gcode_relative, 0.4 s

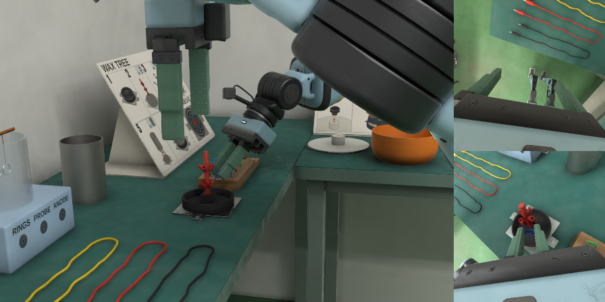R 528 -270 70, 53 47 -71, 66 -75 -1, 21. L 458 259 293, 0 0 -100, 0 -100 0, 110. Base. Camera 309 859 416, 17 -95 -26, -98 -17 -2

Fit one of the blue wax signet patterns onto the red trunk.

T1 G91 G1 X0.1 Y0.0 Z0.0 A0.2 B0.3 C0.0 S30.9
